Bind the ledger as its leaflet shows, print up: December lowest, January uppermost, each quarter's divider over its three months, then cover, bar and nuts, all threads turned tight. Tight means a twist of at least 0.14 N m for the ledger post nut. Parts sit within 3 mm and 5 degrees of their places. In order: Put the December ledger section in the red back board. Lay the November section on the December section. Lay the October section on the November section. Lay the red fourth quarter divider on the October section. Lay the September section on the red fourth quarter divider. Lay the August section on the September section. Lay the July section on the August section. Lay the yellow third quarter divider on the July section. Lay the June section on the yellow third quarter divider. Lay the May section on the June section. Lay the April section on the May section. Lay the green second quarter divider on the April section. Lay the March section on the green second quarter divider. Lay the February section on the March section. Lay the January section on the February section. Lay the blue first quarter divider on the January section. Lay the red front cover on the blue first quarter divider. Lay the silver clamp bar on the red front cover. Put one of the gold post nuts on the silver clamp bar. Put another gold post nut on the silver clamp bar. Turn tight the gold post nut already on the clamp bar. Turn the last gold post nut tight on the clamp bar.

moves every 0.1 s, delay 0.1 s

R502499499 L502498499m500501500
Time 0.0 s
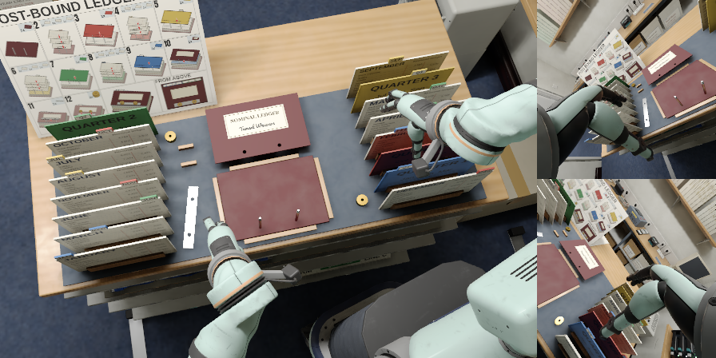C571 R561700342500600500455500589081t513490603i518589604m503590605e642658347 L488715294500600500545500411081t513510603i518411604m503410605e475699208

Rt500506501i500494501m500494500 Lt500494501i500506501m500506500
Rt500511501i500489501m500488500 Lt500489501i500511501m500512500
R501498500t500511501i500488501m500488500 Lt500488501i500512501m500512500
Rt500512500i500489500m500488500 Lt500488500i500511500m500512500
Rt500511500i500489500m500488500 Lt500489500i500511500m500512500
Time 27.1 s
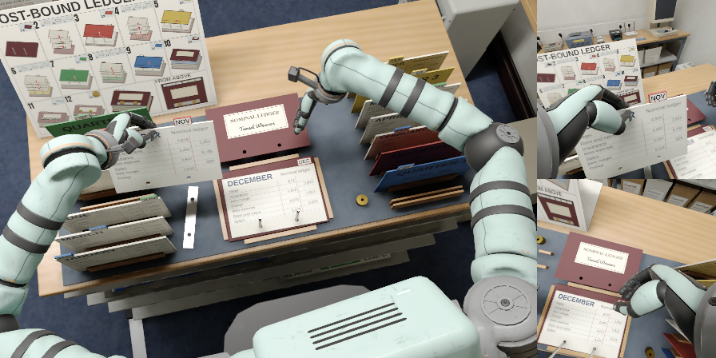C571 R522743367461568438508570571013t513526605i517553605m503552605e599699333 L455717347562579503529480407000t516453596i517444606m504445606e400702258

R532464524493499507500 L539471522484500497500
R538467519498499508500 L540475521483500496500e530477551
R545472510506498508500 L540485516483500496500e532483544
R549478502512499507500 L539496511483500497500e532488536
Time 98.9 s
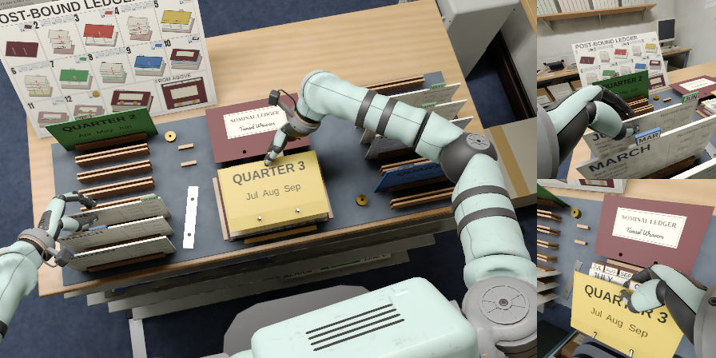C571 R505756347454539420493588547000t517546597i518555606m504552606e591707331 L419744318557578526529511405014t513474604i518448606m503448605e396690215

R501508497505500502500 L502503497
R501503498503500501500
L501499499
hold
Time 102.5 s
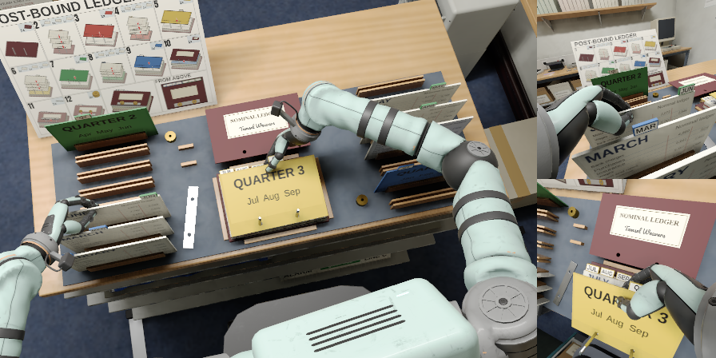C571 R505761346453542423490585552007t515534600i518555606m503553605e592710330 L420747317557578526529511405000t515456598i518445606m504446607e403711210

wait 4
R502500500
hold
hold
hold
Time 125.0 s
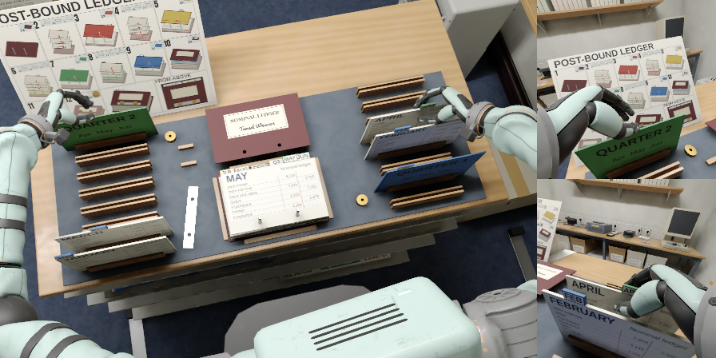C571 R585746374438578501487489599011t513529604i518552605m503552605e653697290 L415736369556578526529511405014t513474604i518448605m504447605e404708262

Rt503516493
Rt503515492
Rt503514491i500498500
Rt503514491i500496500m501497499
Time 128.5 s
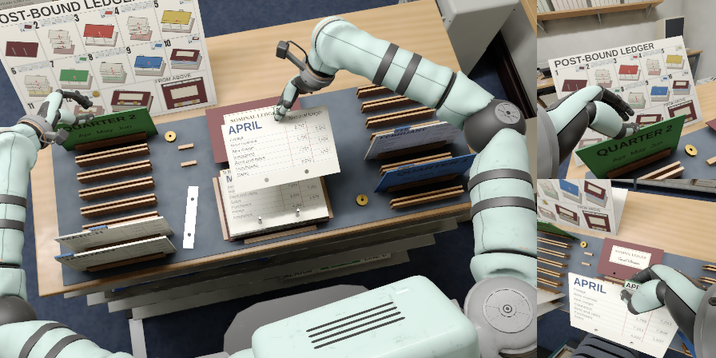C571 R509730358454551427498582557000t516546596i518556606m504555606e594688336 L414736369556578526529511405014t513474604i518448605m504447605e404708262

R493531482492500498500m499492497
R496522486494500499500
R499510492496500499500
R501502497
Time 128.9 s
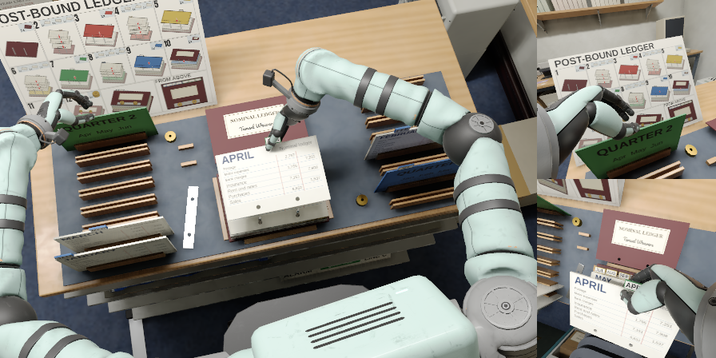C571 R505745350456541420502589545000t516546596i518556606m504554606e588696335 L414737369556578526529511405014t513474604i518448605m504447605e404708262

hold
hold
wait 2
R502498500
hold
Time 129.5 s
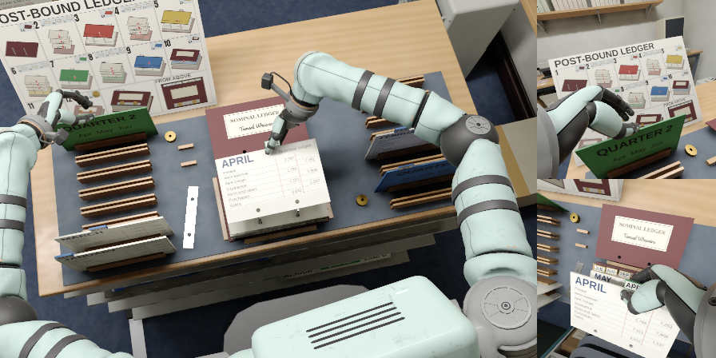C571 R505746350456541420502590544000t516546596i518556606m504554606e588697335 L414736369556578526529511405014t513474604i518448605m504447605e404708262

hold
hold
R502501495
R502503492
R502502492
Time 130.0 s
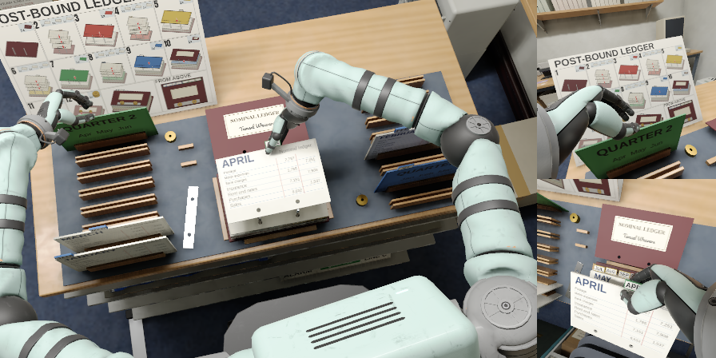C571 R506746349456541420502590544000t516546596i518556606m504554606e588697335 L414736369556578526529511405014t513474604i518448605m504447605e404708262

R502501494
R502502497
R502504499
R501505499
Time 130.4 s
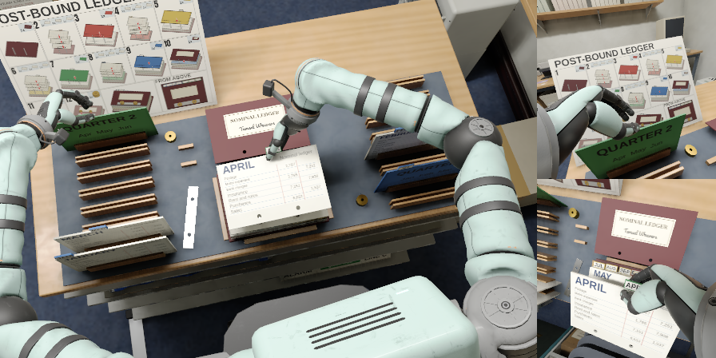C571 R506748347456541420502590544000t516546596i518556606m504554606e590698335 L414736369556578526529511405014t513474604i518448605m504447605e404708262

R501505499 L501499499
R501505499 L502507499
R501505499 L502514499
R502504499500500502500 L501514498
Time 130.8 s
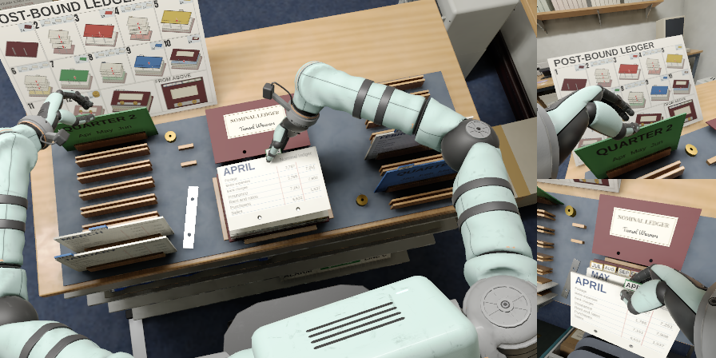C571 R506751347456540420502590544000t516546596i518556606m504554606e589700334 L414738369557578526529511405014t513474604i518448605m504447605e404709262

R502505499500500503500 L501512498
R502509499501500504500 L502509497
R502512499502500504500 L502506496
R502510498503500503500 L502504497
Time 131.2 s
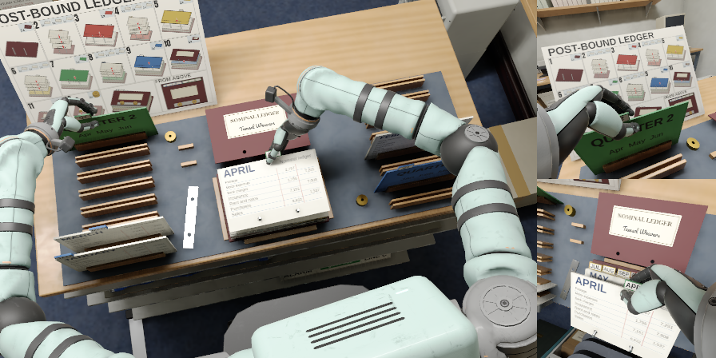C571 R506754347455539420499590544000t516546596i518556606m504553606e590703333 L414744369557578526529511405014t513474604i518448605m504447605e406712262

R502505498504500502500 L502503497
R502502499
hold
hold
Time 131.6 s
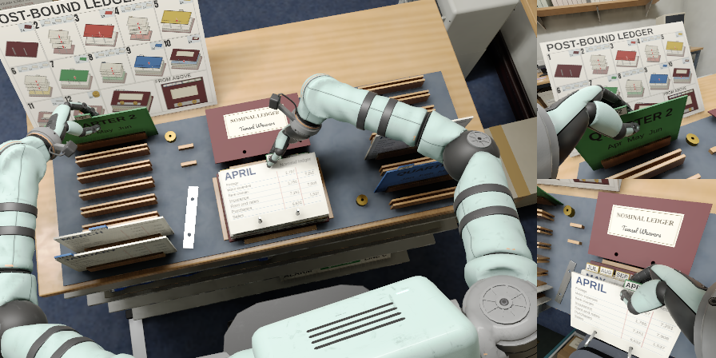C571 R506758347454541421496587548000t516546596i518556606m504553606e591705332 L415747368556578526529511405014t513474604i518448605m504447605e406713261

Lt500495500
Lt502485495
Lt502484494
R501498499 Lt503484493
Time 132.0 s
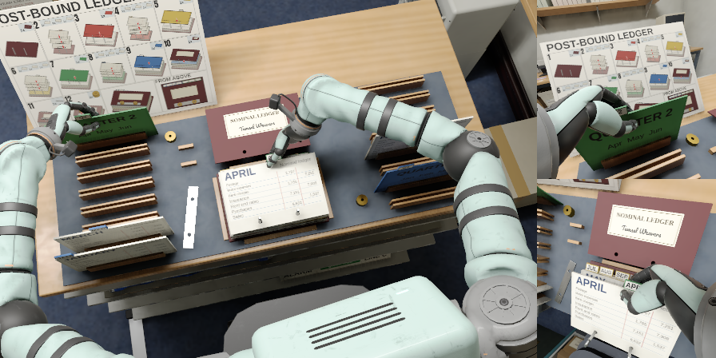C571 R506758347454541421496588548000t516546596i518556606m504553606e591705332 L415747368556578526529511405005t514465602i518448605m504447605e406713261

Lt503485492
Lt503486491i500501500m500501500
Lt503486491i500503500m499503499
Lt503487491i500506499m499505498
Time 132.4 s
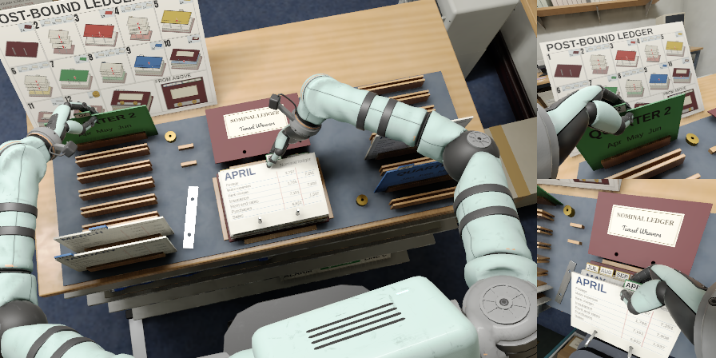C571 R506758347454541421496588548000t516546596i518556606m504553606e591705332 L415747368556578526529511405000t515456598i518445606m504446606e406713261

Li500507498m499507497
Li500509498m500508497
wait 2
Rt499490503i500500499m500498499
Rt499488504m500497498
Rt499488505
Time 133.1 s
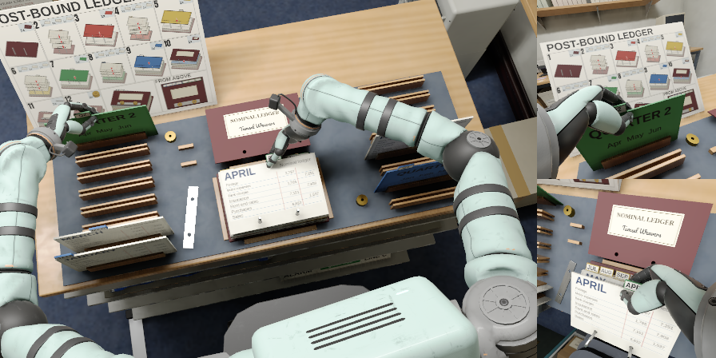C571 R506758347454541421496588548000t516544597i518556606m504553606e591705332 L415747368556578526529511405000t516456598i518447606m502447606e406713261

Rt498489503m500497498
Rt499498500
Rt500503498m499499500
Rm499501501
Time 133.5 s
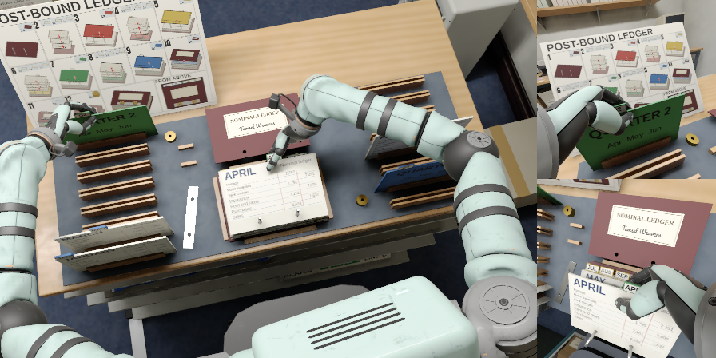C571 R506758347454541421496588548008t515532601i518556605m503551604e591705332 L415747368556578526529511405000t516456598i518447606m502447606e406713261

Rt500504499m500501502
Rt500502500m501502502
Rm501502502
Rm501501500
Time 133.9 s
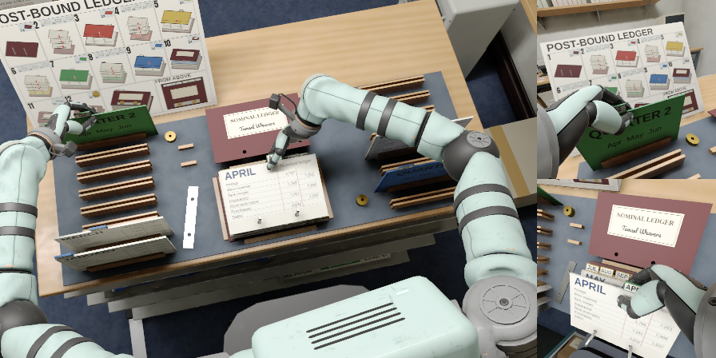C571 R506758347454541421496588548005t515537599i518556605m503553606e591705332 L415747368556578526529511405000t516456598i518447606m502447606e406713261

Rm501500499
R501499499501500499500t498491504i500498500m500499498
R501501501504500497500t498490505i500499500m499498499 L502495498501500500500
R502502503508500495500t499497502i500496499m499496499 L503492496503500500500
R504501507512500493500t500507498i500493498m500495498 L502487496505500501500
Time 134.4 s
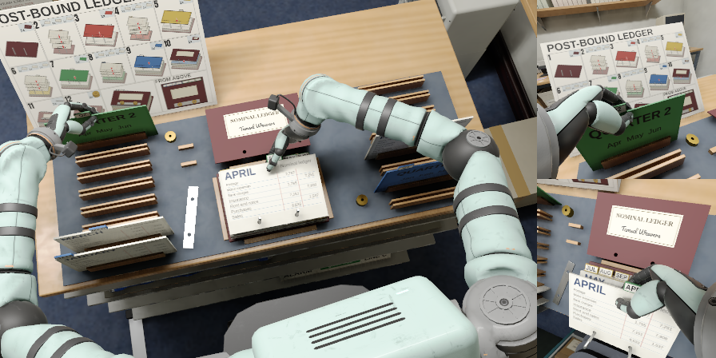C571 R506758348455544423498586551011t514530603i518555605m504553605e591705332 L415746368556578527529512405000t516456598i518446606m502447606e406713261

R504500512515500491500t501512496i500491497m500495498 L503482498506500501500
R505500516515500491500t499495502i500500501m500502501 L510475502505500501500
R507498517515500492500t499491503 L519471507501500500500
R511489513514500496500t499490503i500502502 L531473514493500499500
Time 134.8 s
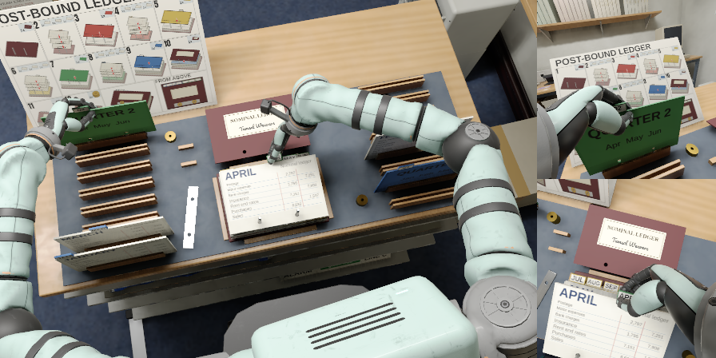C571 R507760353461564434507574567004t514534602i518550604m503549604e590700334 L417739368555577533529520406000t516455597i519446606m502447605e404712258

R516479508511500500500t500496501 L539477518486500497500m501499500
R524469511507500503500t500499500i500500499 L541481514483500497500t501488492i500507498m502498500
R530462518502499506500i500500499 L540484507482500497500
R532461521498499507500 L538486501482500497500t500489492m502501500
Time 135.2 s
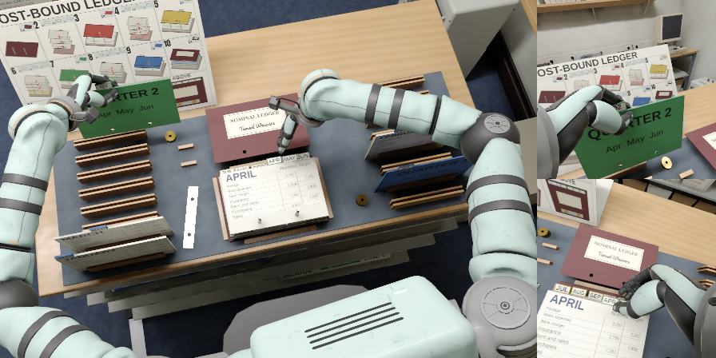C571 R514752360462575446508561579014t513526605i518552606m503552606e598693335 L432730375558579519530502404000t517455597i519446606m503446606e406704270

R533462523496499506500 L536488498483501497500t500489493m501504499
R534464523497498506500 L535490497483501496500m500506499
R537466521498498507500 L536491496482500496500
R543471516503499507500 L535492495482500497500
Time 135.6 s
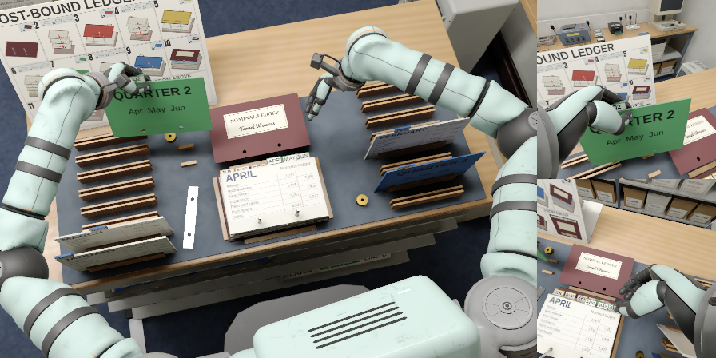C571 R528736370456569442501564576014t513526605i518552605m503552606e609687333 L448725374563577498528474408000t516454597i519446606m505445606e411696281

R548477510508499507500 L535493494482500497500
R549483503513498507500 L537494492482500497500
R548490498516499506500 L537496490482501497500
R544496494518500505500 L537501488483501496500
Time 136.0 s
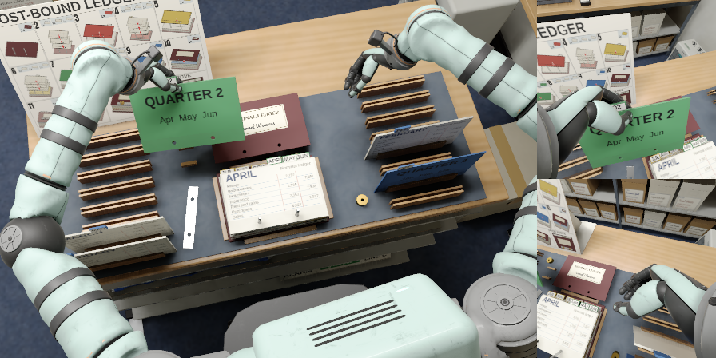C571 R548726376449570449492555583014t513526605i518552605m503552606e625684325 L464723372568570477526448419000t515454597i519446606m505445607e418690292

R540499491518499504500e537505464 L537505486483500496500
R537502489518499504500 L538511482483500497500
R535504489518500504500 L538518479484500497500
R535505488518500504500 L535524476486500497500
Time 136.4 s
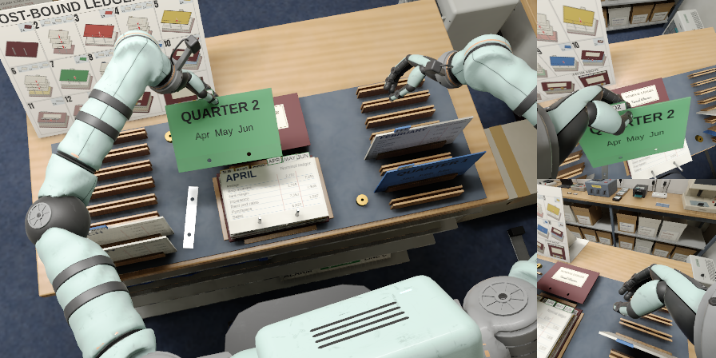C571 R567726374444577470488529595014t513526605i518552605m503552606e643685309 L482726366571557459522427436000t515454597i519446606m505445607e427690299

R534506487518500503500 L531528474489500497500
R533508485518500503500 L528529475491500497500
R529511484516500504500 L524527477493500498500
R517516485511500503500 L518522481494500498500
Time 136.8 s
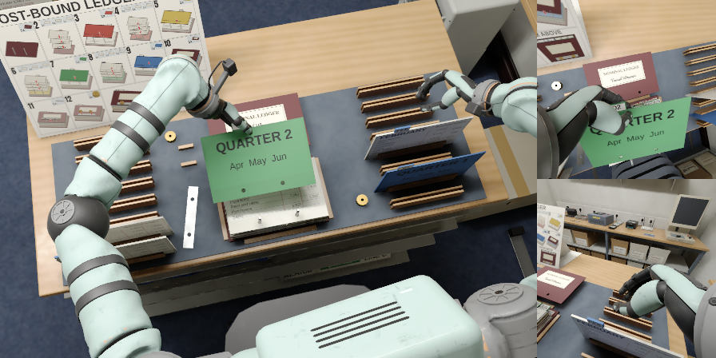C571 R583729370440579492487500599014t513526605i518552605m503552606e654680291 L497738355574546450519415450000t515454597i519446606m505445607e432697300

R504520486505500501500 L512515486496500499500
R499513492 L506508493498500499500
hold
L499499499500500500500
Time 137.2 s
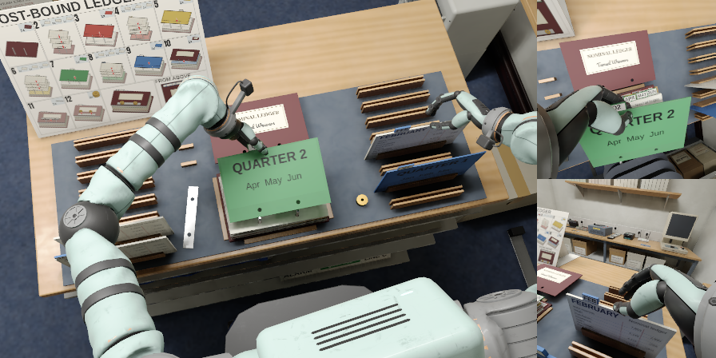C571 R588736366438578501487489599014t513526605i518552605m503552606e657680285 L504745349574541447517412456000t515454597i519446606m505445607e434702299

hold
hold
hold
R498499498 L498498498
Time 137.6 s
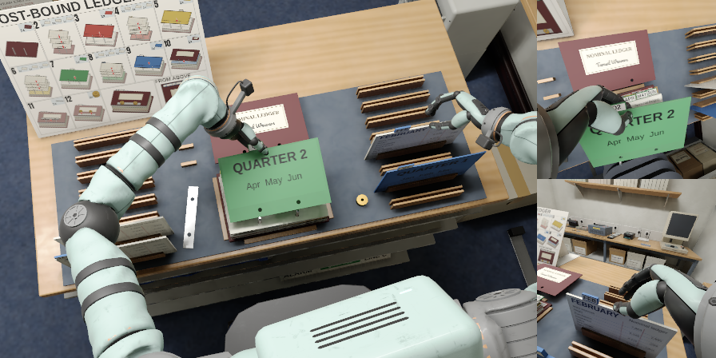C571 R588736366438578500488489599014t513526605i518552605m503552606e657680285 L504745349574541447517412456000t515454597i519446606m505445607e434702299

L497499498
R498498498
hold
R499498498501500500500 L499498498
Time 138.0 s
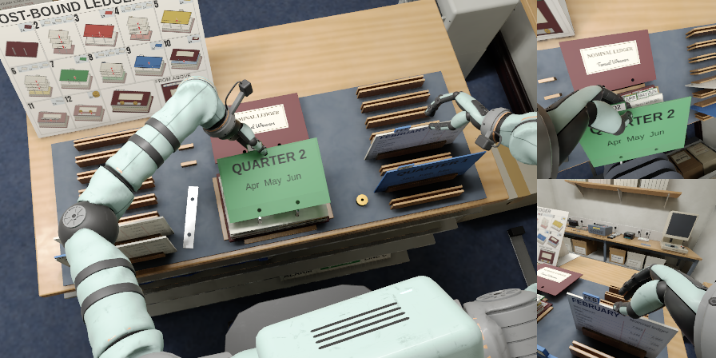C571 R587737365438578500488490599014t513526605i518552605m503552606e657680285 L503746349574541447517412456000t515454597i519446606m505445607e433702299

hold
L499498499499500500500
L499499499497500502500
L500499498495500503500t502490493m499504498
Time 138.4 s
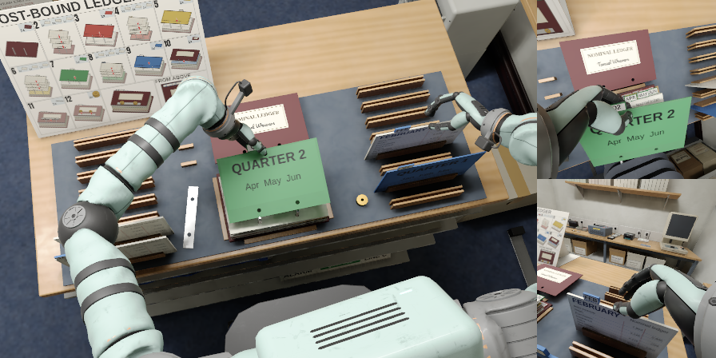C571 R587736365438578501488489599014t513526605i518552605m503552606e657680285 L503745349574541447517412457000t515454597i519446606m505445607e433702299

L500499498493499504500m498505497
L500500497492499505500m499507497
L501500495493500505500t503490494m499508497
L501501493494500504500
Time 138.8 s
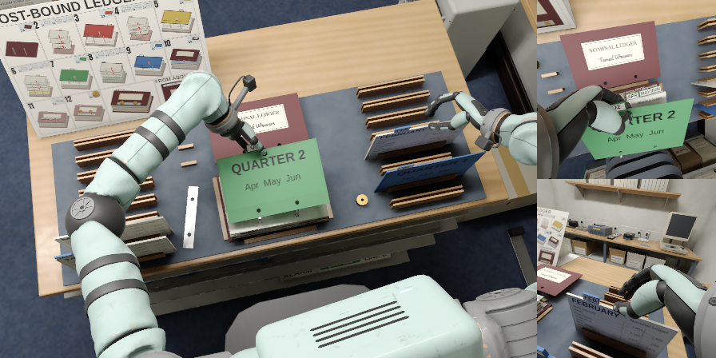C571 R587737366438578501488489599014t513526605i518552605m503552606e657680285 L503746349572539443523409466000t516454596i519446606m503443606e437699302

L500502491
L500501490
hold
hold
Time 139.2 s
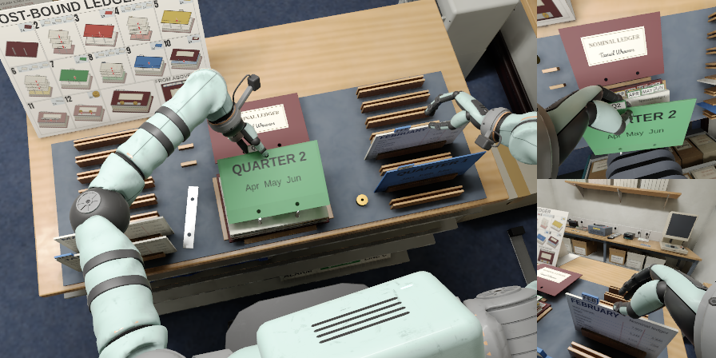C571 R587737366438578501488489599014t513526605i518552605m503552606e657680285 L504747348571539442526408470000t518453596i520445606m502443607e438699303

L500500493
hold
L500500493498499501500
L500500493496499502500
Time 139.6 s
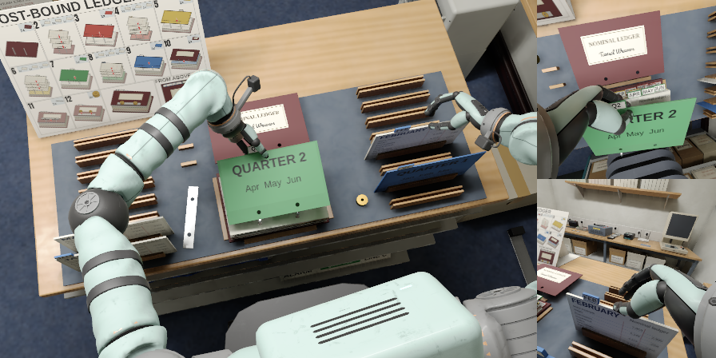C571 R587737366438578501488489599014t513526605i518552605m503552606e657680285 L504747348571539442526408470000t518453596i520445606m502443607e438699303

L500500493495499503500
L500499493494499503500
L501499492493499503500
L500500492494500503500
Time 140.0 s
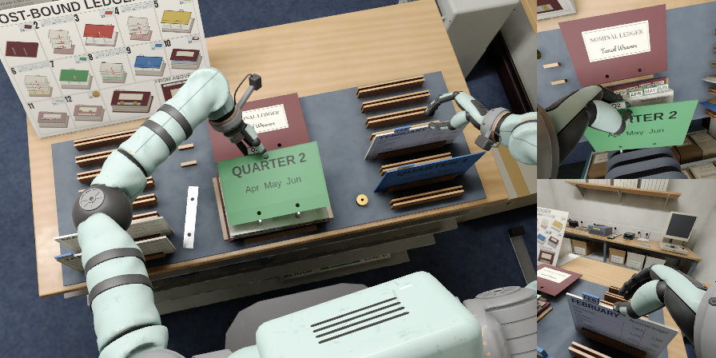C571 R587737366438578501488489599014t513526605i518552605m503552606e657680285 L504747348571537440529407477000t518453596i520445606m502442607e440697304

L500499493496500502500
hold
hold
L499496492499499500500
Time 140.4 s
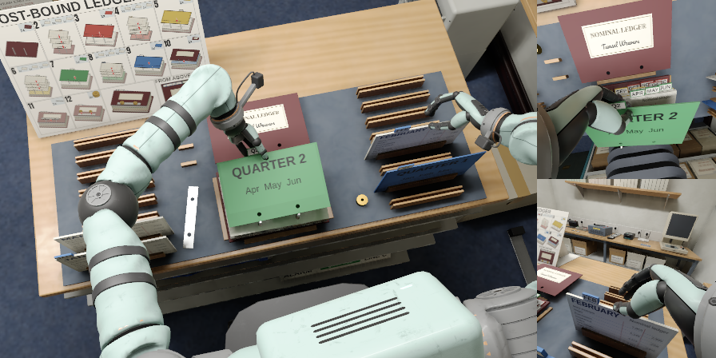C571 R587737366438578501488489599014t513526605i518552605m503552606e657680285 L504747347570536439532407482000t517453596i520445606m502441607e442696305

L499492492
L499492492499499500500
L499494493
L499499493
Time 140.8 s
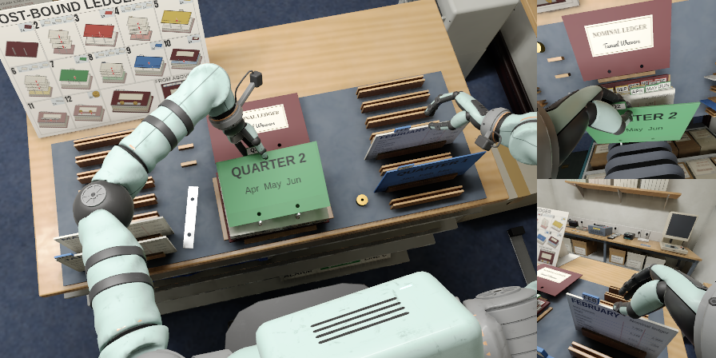C571 R587737366438578501488489599014t513526605i518552605m503552606e657680285 L503744347571536440532407482000t517454596i520445606m503440607e440695304

L500503494
L500507494
L500508493
L500508493
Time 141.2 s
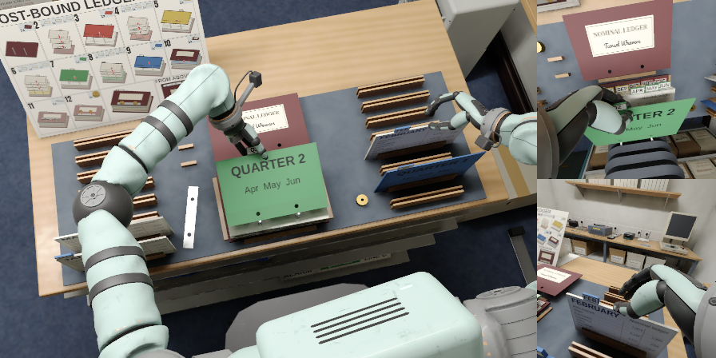C571 R587737366438578501488489599014t513526605i518552605m503552606e657680285 L503745347571536440532407482000t518454597i520445606m502441607e440696304

L500508493
L500506494498500503500
L501505495498500505500
L503509495497500506500
